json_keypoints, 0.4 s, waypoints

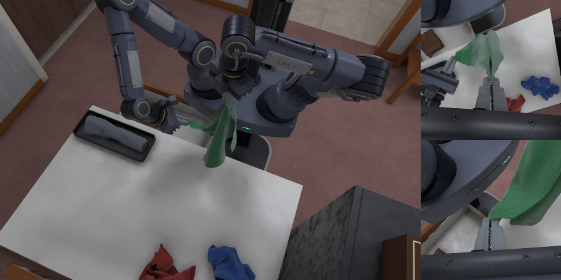R 291 -150 1019, -47 51 -72, 74 67 -1, 2. L 321 -5 1268, 1 0 -100, 46 89 0, 2. Base. Camera 800 98 1940, -45 -13 -88, -36 93 5
{"right": {"points": [347.8, -210.9, 1105.4, 282.8, -157.4, 1019.2, 298.9, -142.8, 1018.9]}, "left": {"points": [320.1, -5.4, 1388.4, 326.0, 4.3, 1268.4, 315.9, -15.1, 1268.3]}, "base": [0.0, 0.0, 0.000]}

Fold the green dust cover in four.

{"right": {"points": [341.9, -210.1, 1134.6, 289.0, -156.1, 1040.9, 305.3, -144.4, 1040.5]}, "left": {"points": [324.8, 20.2, 1383.5, 327.1, 30.4, 1263.5, 323.3, 10.4, 1263.5]}, "base": [-0.1, 0.0, 0.000]}
